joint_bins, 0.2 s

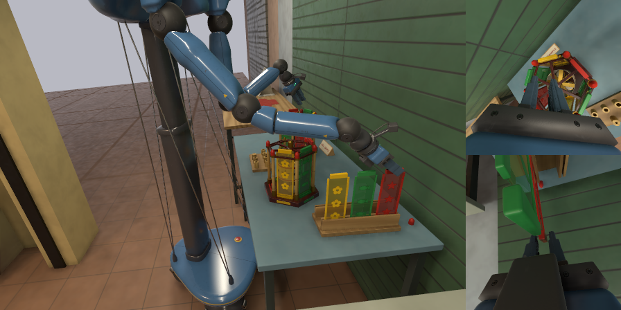R joints -1 34 50 23 -41 149, 785 -151 1007, 70 26 -67, -34 94 0, 24. L joints 32 -6 129 0 -91 116, 423 426 1085, 45 27 -85, -42 -78 -47, 24. Torso joints 835. Base. Camera 579 -1009 1447, -34 84 -42, 94 34 -9

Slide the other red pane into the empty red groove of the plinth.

128 128 128 128 128 128 25 128 128 128 128 128 128 65 128 128 128 128
